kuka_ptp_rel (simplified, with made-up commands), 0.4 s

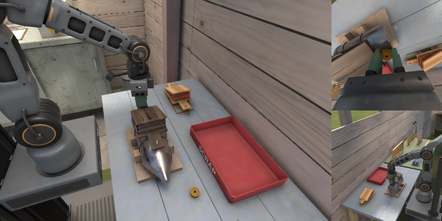R joints -9 -3 127 0 57 23, 375 50 164, 0 0 -100, 24 97 0, 26. Torso joints 429. Camera 290 -488 564, 24 73 -64, 95 -32 -1

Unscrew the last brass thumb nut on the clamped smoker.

PTP_REL {A1 -0.19, A2 -0.12, A3 0.10, A4 -0.33, A5 -0.13, A6 -47.61}
GRIP(0.0)
